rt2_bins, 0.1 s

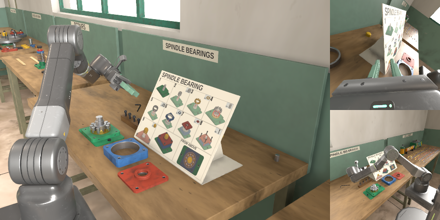R 512 363 168, 29 -85 -43, -71 -49 50, 30. Base. Camera -22 -766 576, 48 79 -37, 85 -53 -2

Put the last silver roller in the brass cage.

0 128 128 128 128 128 128 186 131 122 131
